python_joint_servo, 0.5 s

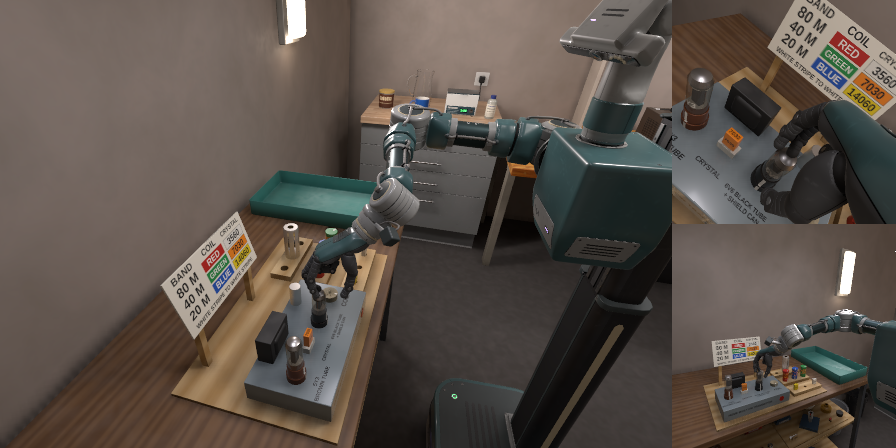R joints 93 8 -99 100 49 -70 95, 516 194 162, 5 19 -98, 98 19 8, 39, tips 15 19 125, 24 74 125, 7 72 120, -10 40 66, -21 39 59. Torso joints 675. Base. Camera 397 721 668, 17 -83 -54, -98 -20 0
arm.servo_j([1.617, 0.136, -1.719, 1.744, 0.850, -1.214, 1.660])
arm.gripper.move(0.039)
arm.move_thumb(0.015, 0.019, 0.125)
arm.move_index(0.024, 0.074, 0.125)
arm.move_middle(0.007, 0.072, 0.120)
arm.move_ring(-0.010, 0.040, 0.066)
arm.move_little(-0.021, 0.039, 0.059)
torso.move(0.675)
base.move(0.000, 0.000, 0.000)

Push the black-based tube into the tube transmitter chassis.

arm.servo_j([1.606, 0.134, -1.717, 1.730, 0.893, -1.212, 1.639])
arm.gripper.move(0.044)
arm.move_index(0.024, 0.075, 0.125)
arm.move_middle(0.006, 0.080, 0.130)
arm.move_little(-0.022, 0.039, 0.060)
torso.move(0.672)
